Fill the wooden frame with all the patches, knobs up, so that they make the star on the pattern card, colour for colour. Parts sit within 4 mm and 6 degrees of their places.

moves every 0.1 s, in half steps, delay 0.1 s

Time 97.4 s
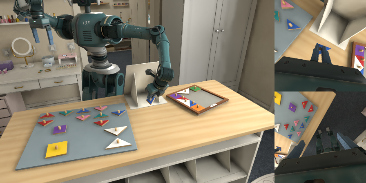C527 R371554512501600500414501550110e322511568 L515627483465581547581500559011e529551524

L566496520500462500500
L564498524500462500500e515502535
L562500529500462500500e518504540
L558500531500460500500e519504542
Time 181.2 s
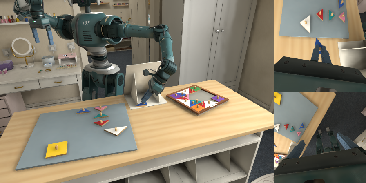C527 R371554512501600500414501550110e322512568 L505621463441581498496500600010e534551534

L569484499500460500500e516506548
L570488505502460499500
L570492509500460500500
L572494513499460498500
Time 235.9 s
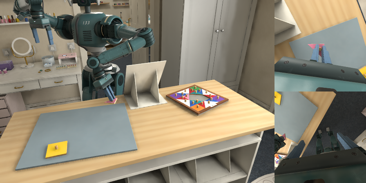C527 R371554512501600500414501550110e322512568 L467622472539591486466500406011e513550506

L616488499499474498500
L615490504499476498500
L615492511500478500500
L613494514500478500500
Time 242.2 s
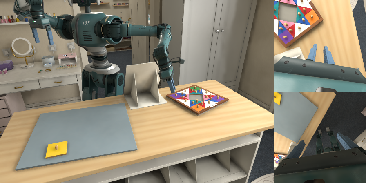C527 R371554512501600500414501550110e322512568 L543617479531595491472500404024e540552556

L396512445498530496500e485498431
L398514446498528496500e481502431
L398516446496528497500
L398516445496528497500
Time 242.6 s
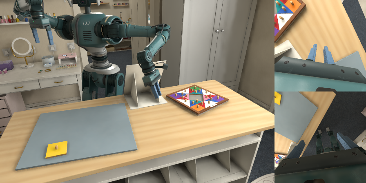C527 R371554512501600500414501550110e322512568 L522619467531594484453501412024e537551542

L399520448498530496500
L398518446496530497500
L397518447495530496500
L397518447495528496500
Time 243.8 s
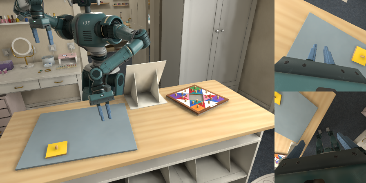C527 R371554512500600500414501550110e322512568 L458630434520589459410500457024e502551498

L397518447493528499500
L398520449493530499500
L398518449493530499500
L398518446493528499500
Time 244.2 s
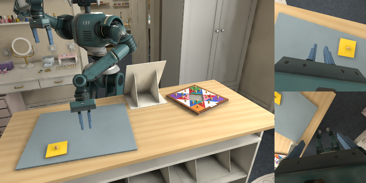C527 R371554512500600500414501550110e322512568 L437634422512587452403500476024e484556491

L398520446493528499500
L400520450493528499500
L419516460494522501500
L442512469496516500500
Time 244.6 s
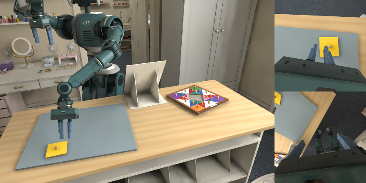C527 R371554512500600500414501550110e322512568 L418637413503585448400500494024e464562489

L470506481496508502500
L492504493498504501500
hold
hold
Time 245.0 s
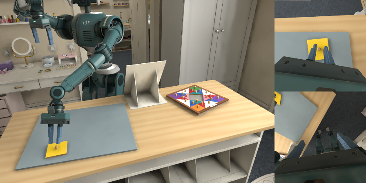C527 R371554512501600500414501550110e322512568 L407640407497584446400500504024e454566490

L501512502
L501524502
L503528501
L502522499500500500476
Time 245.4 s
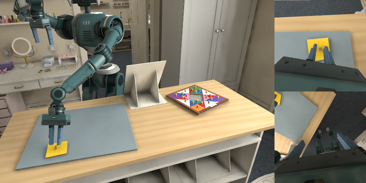C527 R371554512501600500414501550110e322512568 L408642408497584445400500504024e454568491

hold
hold
hold
L500494500
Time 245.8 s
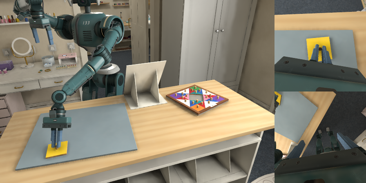C527 R371554512501600500414501550110e322512568 L408645408497584445400500504011e452569491

L500470500
L500450500
L500458500e515468490
hold
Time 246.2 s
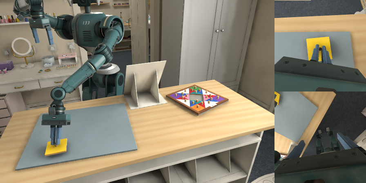C527 R371554512501600500414501550110e322512568 L408639407497584445400500504010e455566490

hold
hold
L530498501
L563496504
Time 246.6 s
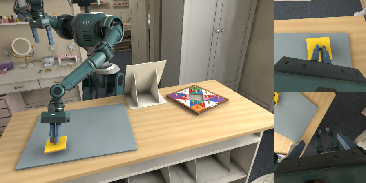C527 R371554512501600500414501550110e322512568 L408638408498584445400500504010e456564490

L595494505
L608494510
L615494511
L615494513500498500500
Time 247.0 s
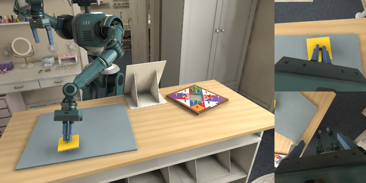C527 R371554512501600500414501550110e322512568 L425637409497584445400500504010e473560489

L613494514
L614494516502496499500
L616494515502496499500e579482532
L615494518500494500500e577482537
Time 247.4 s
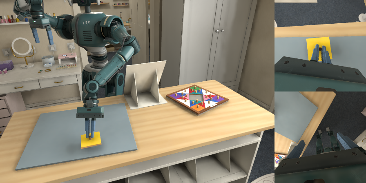C527 R371554512501600500414501550110e322512568 L448635412498584445400500503010e493557494

L614496521500494500500e571486538
L614494521500494500500
L614494521500494500500
L615494522500492500500
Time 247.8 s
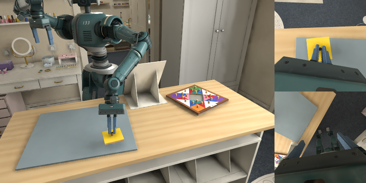C527 R371554512501600500414501550110e322512568 L472634416501584445400500499010e508554502

L616494524500492500500
L614492525500492500500
L613492528502490499500
L611492529500488500500
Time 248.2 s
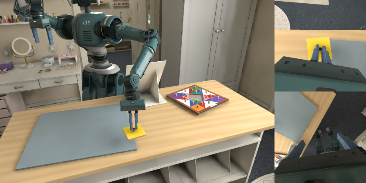C527 R371554512501600500414501550110e322512568 L496633421503584445400499493010e520553513

L614492529500488500500
L614492529499488498500
L615492531499486498500
L614492534500484500500
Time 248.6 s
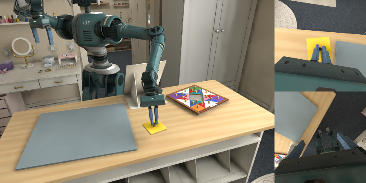C527 R371554512501600500414501550110e322512568 L517632426507584446401499486010e528551522

L613490537500484500500
L612490539500482500500
L611490542499480498500e516498537
Re501502497 L610488545499480498500e516502537
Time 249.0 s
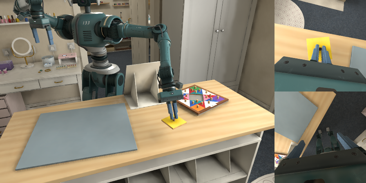C527 R371554512501600500414501550110e322512568 L540630433513584447403499475010e532549530

L608488548500478500500e515502535
Re501492502 L604490555500476500500e512498532
L601492565502472499500e514496536
L593492572500470500500e515494542
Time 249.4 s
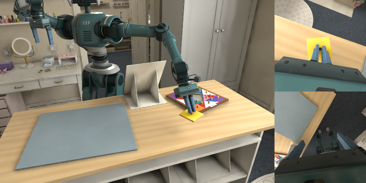C527 R371554512501600500414501550110e322512568 L563628443521584449408499461010e536549538

L581494584500468500500e515490551
L569498595500468500500e514482558
L554504605500470500500e514478562
L541510611500470500500e510476569
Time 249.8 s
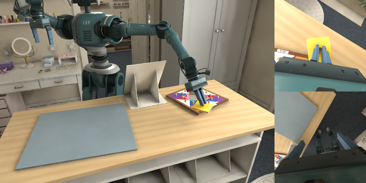C527 R371554512501600500414501550110e322511568 L582627462533584456420499440010e539547548

L527516614500472500500e508476568
L518520614500474500500e503476568
L512522615500476500500e501484569
L507524615501478502500
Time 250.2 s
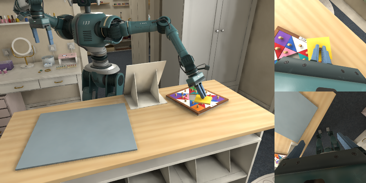C527 R371554512501600500414501550110e322511568 L589630485541583464434500425010e540542562

L505526614501480502500
L502526609500480500500
L500522588500484500500
L500518565500490500500
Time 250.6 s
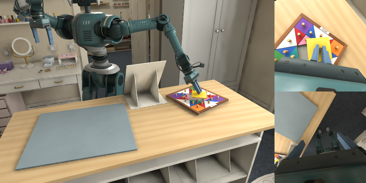C527 R371554512501600500414501550110e322511568 L590635509547583470447500415010e539541577

L499510534
L502504513501498502500
hold
hold
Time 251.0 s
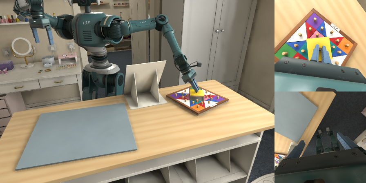C527 R371554512501600500414501550110e322511568 L590638518548584473451499413010e538542583

L500518500
L500536500
L500538500
L500526500
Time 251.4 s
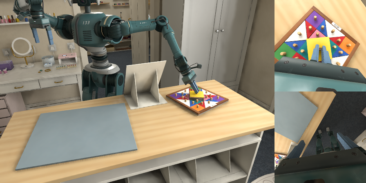C527 R371554512501600500414501550110e322511568 L590640518547584473451499413010e539545583

L500514500
L500508500
L500506500
L500504500500500500513
